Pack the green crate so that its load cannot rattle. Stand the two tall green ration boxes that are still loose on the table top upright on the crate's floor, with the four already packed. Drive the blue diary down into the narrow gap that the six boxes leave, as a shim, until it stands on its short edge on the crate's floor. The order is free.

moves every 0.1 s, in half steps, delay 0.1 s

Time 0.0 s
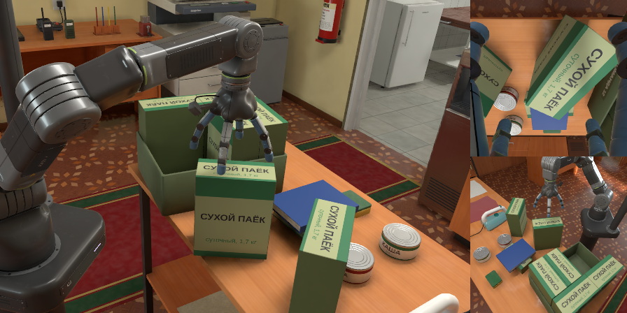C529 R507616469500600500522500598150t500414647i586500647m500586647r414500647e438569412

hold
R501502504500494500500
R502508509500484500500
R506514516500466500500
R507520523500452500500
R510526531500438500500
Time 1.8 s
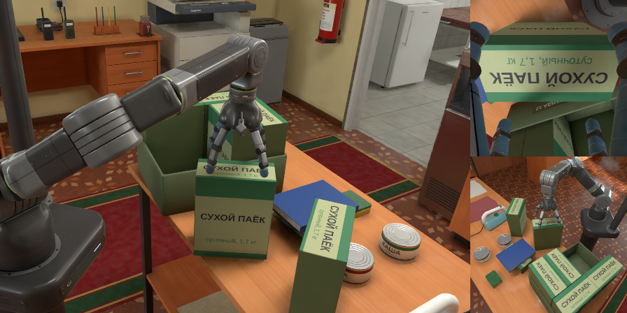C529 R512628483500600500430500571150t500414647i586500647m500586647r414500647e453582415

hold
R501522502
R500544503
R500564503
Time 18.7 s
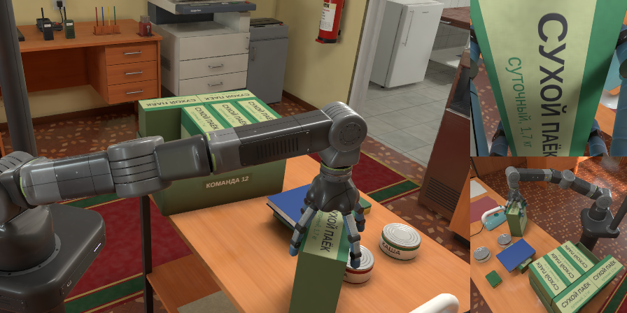C529 R559643431507600498546495411144t500420646i580500647m500580646r420500647e466601421

Rt500503500i495500500m500495500r505500500
Rt500503500i495500500m500495500r505500500
Rt500503500i495500500m500495500r505500500
Rt500503500i495500500m500495500r500501500
Rt500503500i495500500m500495500r499500500
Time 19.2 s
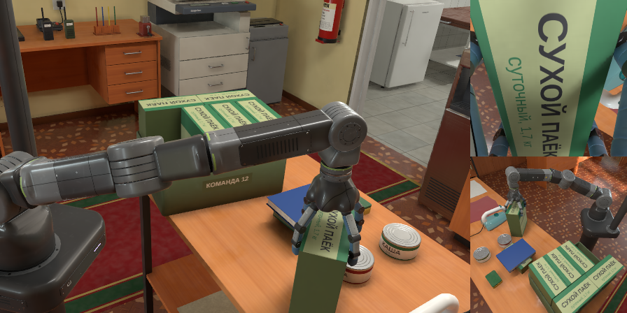C529 R559643431507600498546495411133t500424647i573501647m500573647r425500646e466600420

Rt500504500i501499500m500500501
Rt500512502i482499502m500482502r522500502
Rt500526502i461499499m499461499r542500500
R498496501t500538499i445499491m499445490r556501493
R491480508499498498500i450495491m495450491r550506493
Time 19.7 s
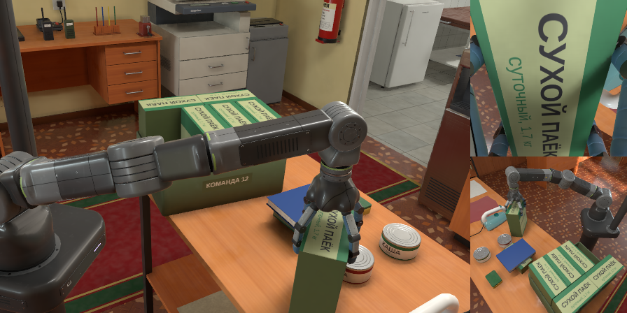C529 R559643431507600498546495411123t500427647i567503647m503566648r431496647e467601421

R482458518500496497500t500537498i455487492m489455492r544513494
R466424531500492494500i457482492m484458492r540517494
R455390546500490494500t500533498i456489492m491456491r544511492
R446364554499486493500
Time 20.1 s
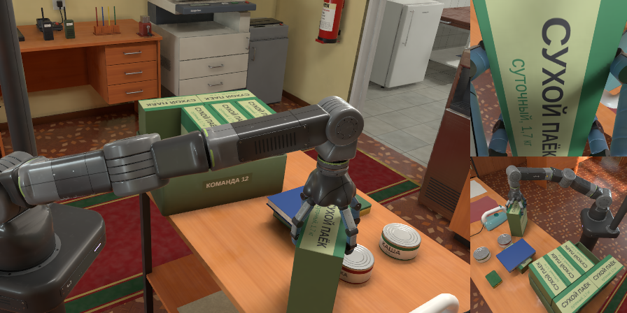C529 R556638435508600498549495413113t500431648i560511647m509560647r439489648e463595418

R443360557500486494500
R442362558500486494500i459483492m489457491r543514492
R442370558500486494500
R439376560499486496500i459482492r543516492
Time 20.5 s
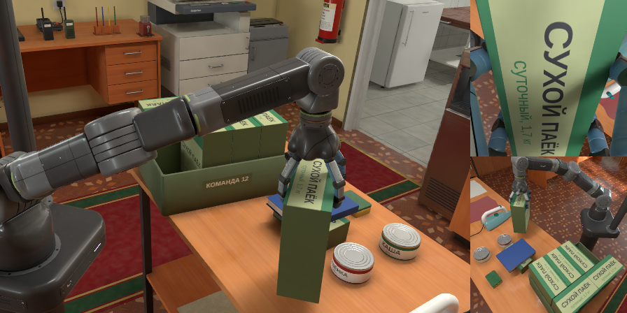C529 R547616444511599499555493417110t500432648i558515647m510558648r440487648e457584420

R435382566499484496500
R431390573500484497500i459480492r543517492
R427398578500484497500
R421406583502486499500e464452528
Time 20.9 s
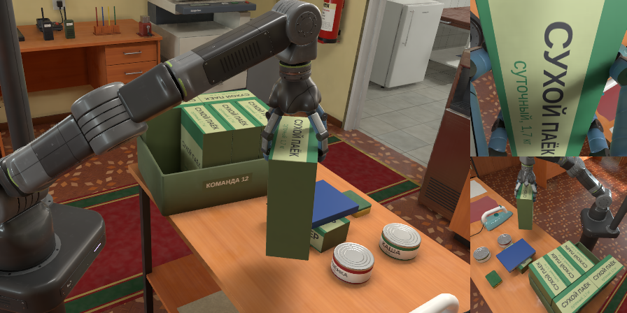C529 R538600454513599500561492422110t500432648i558515647m510558648r440487648e453578423

R419414587502486499500i459478492m488458491r543518492e458448534
R418418586500486500500e456448541
R419420590500486500500i459477492r542519492e462456545
R418420592500486500500e469466547
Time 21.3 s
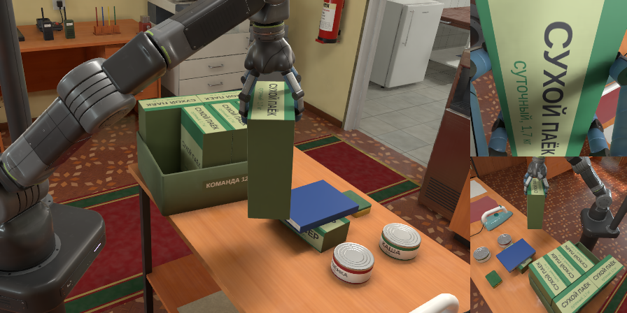C529 R525587468514599501568492427110t500432647i558515647m510558648r441487648e447570428

R416424593500486500500i459476492m487458491r542520492e475472548
R413432595500484500500e477476546
R412442597500482500500i459475492r542521492e477478546
R410456601501480502500e475480542
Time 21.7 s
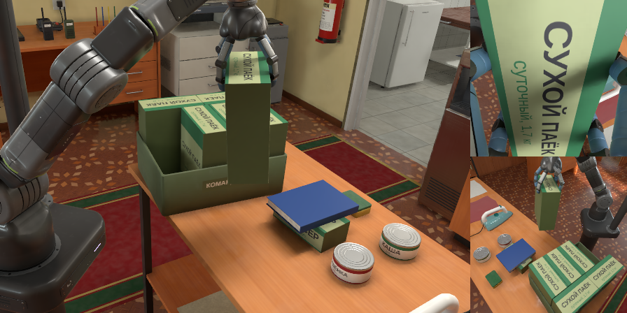C529 R511575484514599502574491433110t500432647i558514647m510558648r440487648e443565437

R408466602500480503500i459474491m486458491r543522492e474480543
R405478605500480503500e476484539
R407486606498478501500i459473491r542523492e480488541
R407490606498478501500e484492543
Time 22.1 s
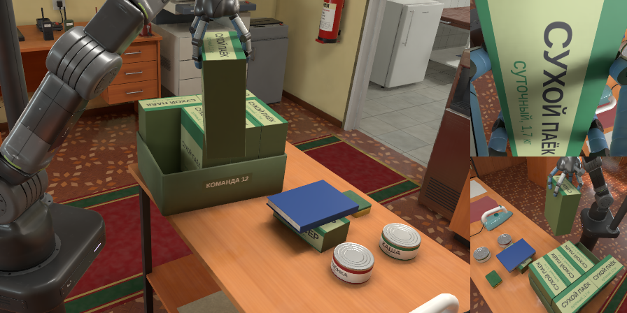C529 R494570503512599504582492443110t500432647i558514647m510558648r440487648e438562445

R407492606500478503500i459471491m485458491e485494550
R408492605500478503500e480494557
R408492605500478503500i459470491r542524492e478496564
R408496605498478501500e479500565
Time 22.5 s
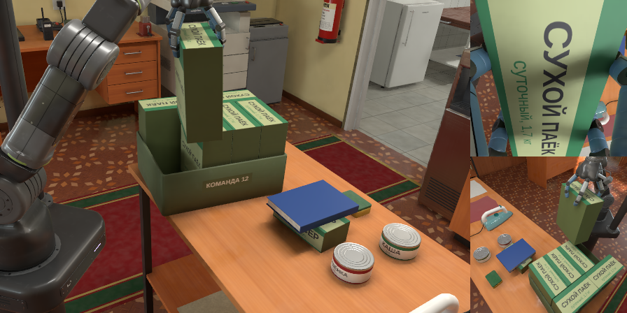C529 R481571519510599505588493453110t500432647i558514647m510558648r440487648e436561452

R414508597498480501500i459469490r542525491e486504557
R439548570498486501500e496502514
R469588540498492504500
R493618514497498503500i459468490m483458491r542526491
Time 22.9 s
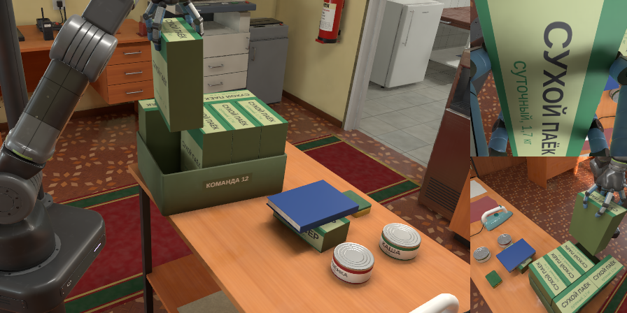C529 R467573536509599505593494464110t500432647i558514647m510558648r440488648e434561461

R501622502497500503500i458486492m490457491r543512492
R502602499497500503500
R502576499
R500540500
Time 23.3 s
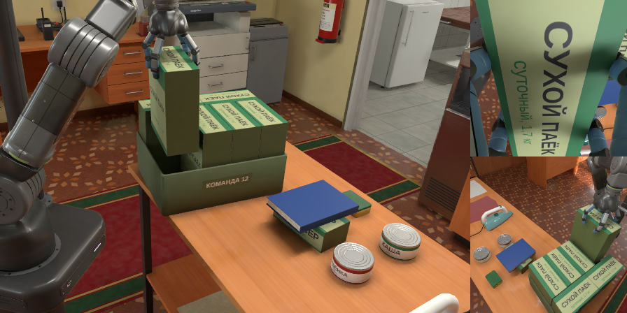C529 R466594538507600503593494465109t500432648i558515647m510558648r441487648e436561453

hold
hold
hold
R498500510497496500500
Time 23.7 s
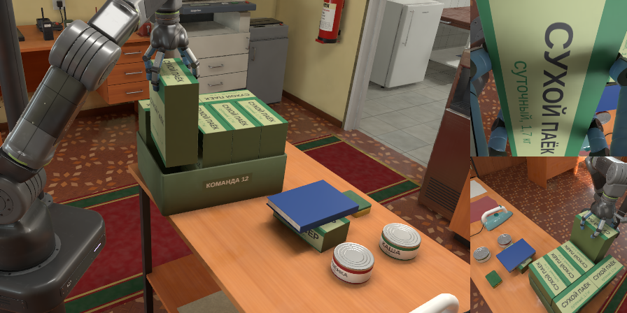C529 R466601538506600503593495465109t500433648i557515647m510557648r441486648e437562451

R497512521494494500500
R493524529494492500500
R494528526494492500500
R496534517
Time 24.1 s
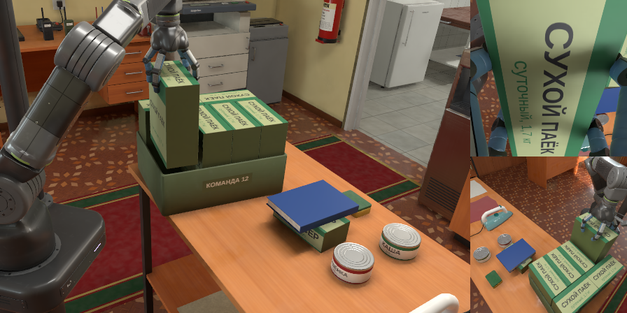C529 R465604541506600501595494468108t500433647i557516647m511557648r442486648e439564455

R498538507
R496548498
R493556495
R490566495
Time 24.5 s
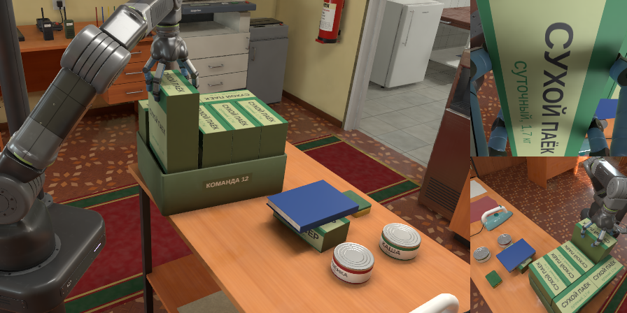C529 R465611543506600499595494470108t500433647i557516647m511557648r442485648e441565455

R490572495
R490574495
R490570495
R493556495
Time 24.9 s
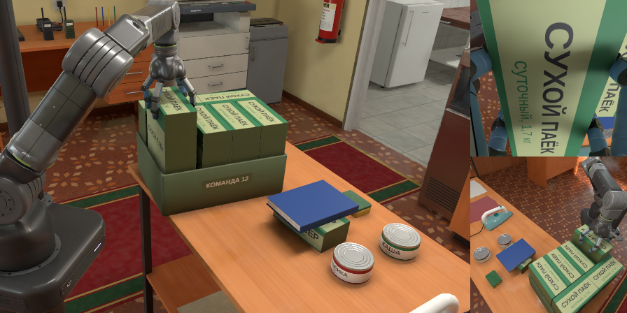C529 R464625542506600499595494470108t500433647i557516647m511557648r442485648e443565452

R495542497
R497532497
R497530500
R499528498
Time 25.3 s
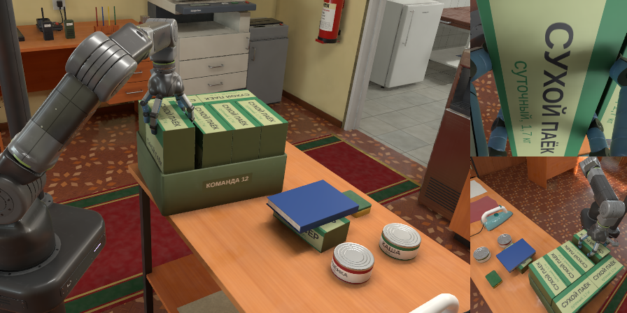C529 R463635541506600500595494470108t500433647i557516647m511557648r442485648e444567451

R497526500
R499514498
hold
hold
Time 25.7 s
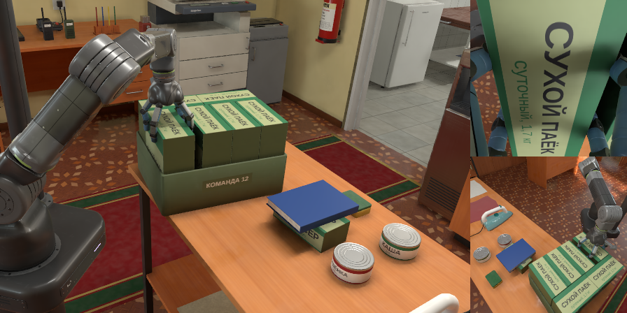C529 R463640542507600500595494470108t500433647i557516647m511557648r442485648e446568452

hold
R500490500
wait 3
R500500500t500519501i473495497m494473497r526504497
Rt500503500i495498500m499495500r504501500
Rt500499500i501500500m500501500r499500500
R499500498t500498500i502498501m500501500r498502501
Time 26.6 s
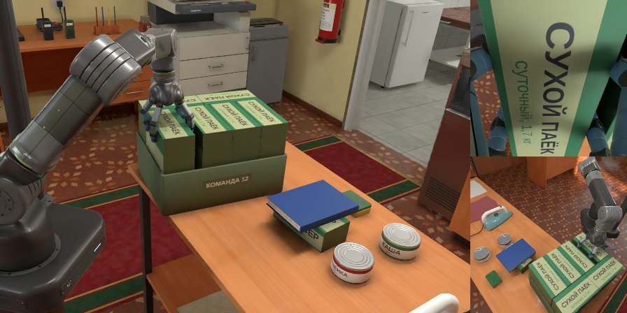C529 R463640542506600499595494470110t500432647i558518646m512558648r442484647e446568452

Rt500498500i502498501m499502500r497502501
Rt500498500i502498501r497502501
Rt500494499i509493500m496510500r490504500
Rt500490499i518487500m495519499r483510499
Rt500490499i523486498m490520498r482510498
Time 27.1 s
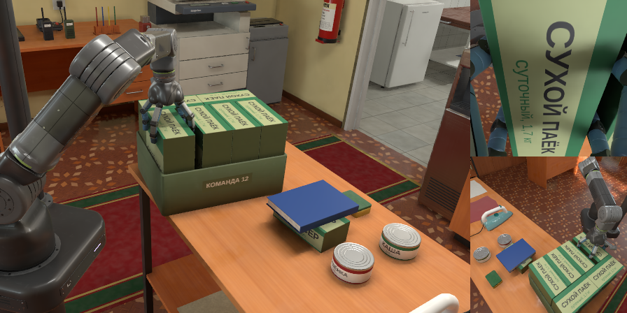C529 R463640542506600500595494469128t500424647i569512647m509569648r431489648e446568452

Rt500494500i520489497m492512499r489509499
Rt500498500i513490497m496506499r495506499
R500500500t500501500i506490497m497503499
Ri502491498
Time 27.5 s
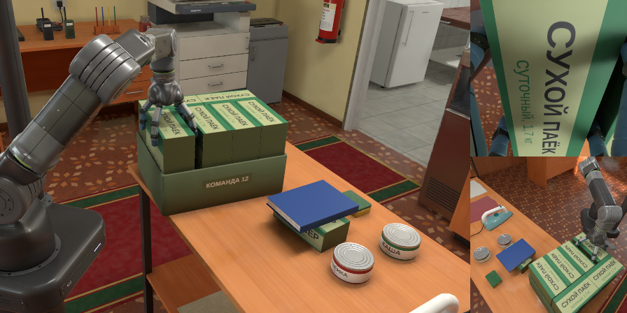C529 R463640541506600500595494469145t500419646i588500645m501580647r420498647e446568452

Ri498494500m498502499
Ri495496501
Ri494497502m501500500
Ri492498502m501499500
Ri492498503r500501500
Ri491499503m501499500
Ri491500503
R499500498i491500503
R497488497i491501503
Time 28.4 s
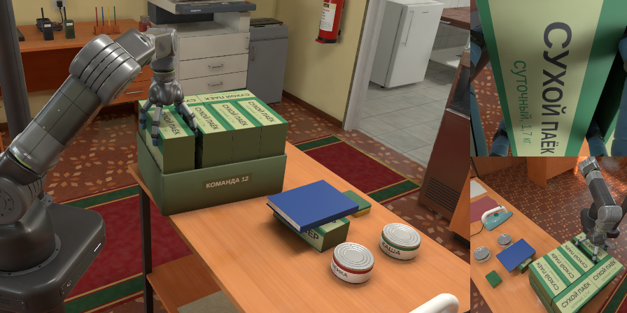C529 R463640542506600500595494469144t500420646i584496645m500580646r420500647e446568452

R497472497i491502503
R497448497i491502503
R500432497t500499500i494501503m500501500r499500500
R512428490506508500500
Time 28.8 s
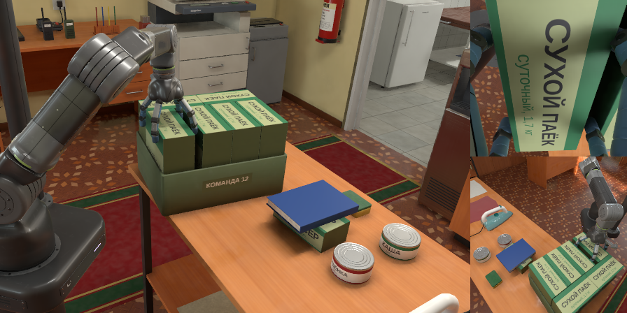C529 R463637541506600499595494469144t500420646i579500647m500580646r420500647e445567452

R529436478513522502500t500499500i498499501m500502500
R556452460524542503500t500499500i503500499r499500499
R574466448534556505500i506500498m500501500r499500500
R589476437539566506500t500498500i507500498m500502500r498500500e488498394
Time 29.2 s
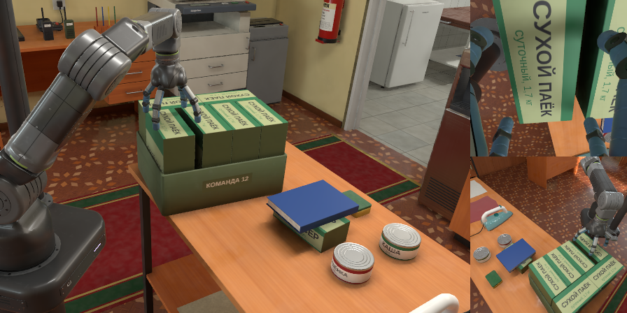C529 R466626539506600505591497459147t500419646i576500648m500582646r419500647e442564447

R593478433542570506500t500499500i504500499m500501500r499500500e499512388
R593478433542572506500t500498500i504500499m500502500r498500500e495516393
R593480433542572506500t500499500i502500500m500500501r499500500e488516400
R592486435541572507500t500498500i503500500m500502500r498500500e479512410
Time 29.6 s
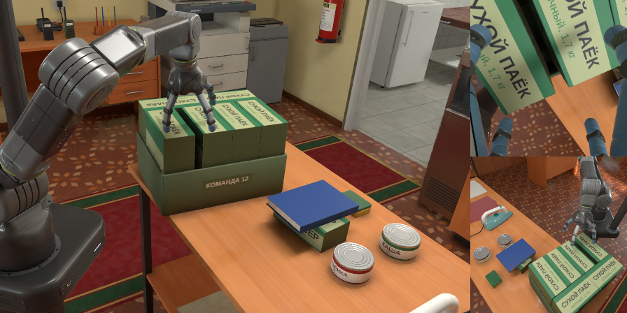C529 R481622529509596525569513428150t500417646i582500647m500583646r417500647e440565429

R592494435541572507500t500499500i501500500m500501500e472510418
R592516435542572506500t500499500i501500500m500502500r499500500
R592538435542574506500i501500500r499500500
R592570435541574505500
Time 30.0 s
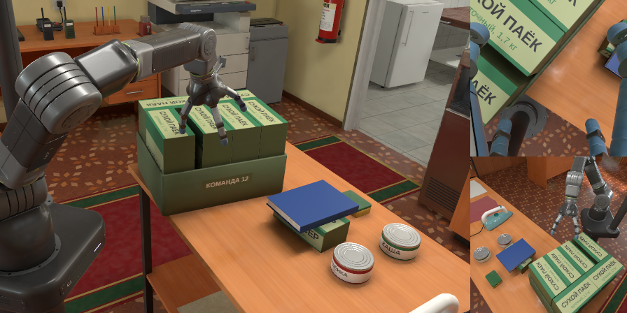C529 R499621517521587544529537412150t500415646i585500647m500586646r415500646e435567412

R590594436541572505500
R590614436541572505500
R590624436542572506500e487484519
R581616441538566504500e497478539
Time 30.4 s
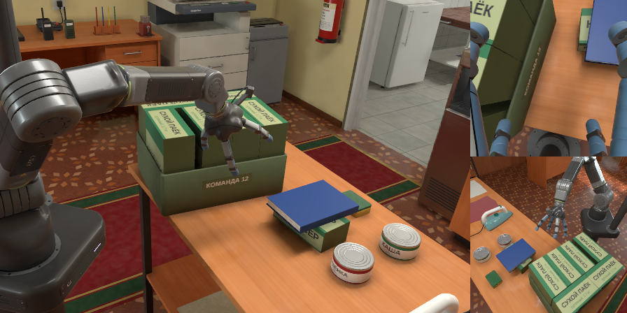C529 R515636507539577551490558419150t500414646i586500646m500586647r414500646e431566409

R571602447532558504500e507480552
R562588455528550502500e515482564
R556582460527546503500
R554576464524544503500
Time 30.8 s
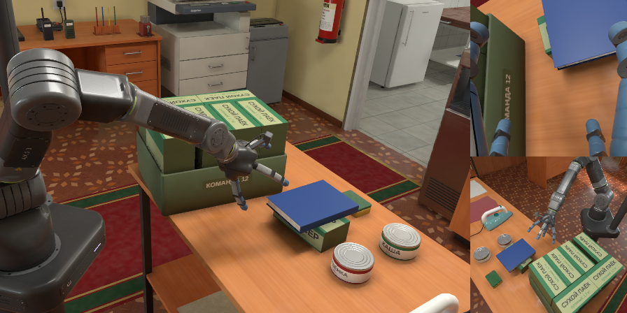C529 R526651499552569550466570438150t500414646i586500647m500586647r414500646e432564415

R552572466523542502500
R549562468520538502500
R543552471517534501500
R530534480511522501500
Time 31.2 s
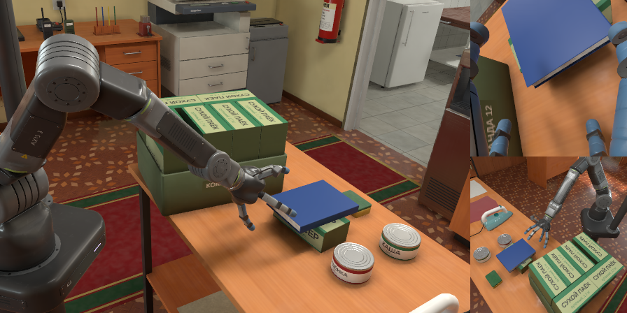C529 R536665492563563545451578461150t500414646i586500647m500586647r414500646e439563433

hold
R505504496502504499500
hold
hold
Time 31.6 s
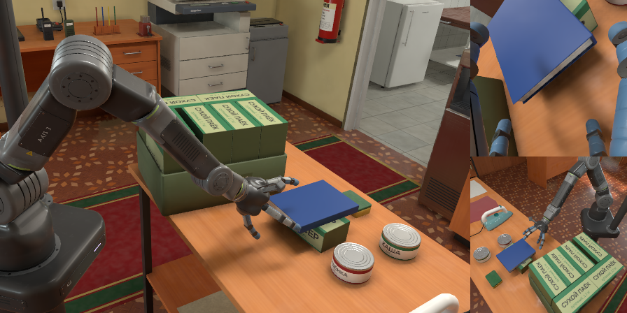C529 R539668490566561543448579467150t500414646i586500647m500586647r414500646e440564435

hold
R515510511
R528520521e526516530
R540530529e538526541
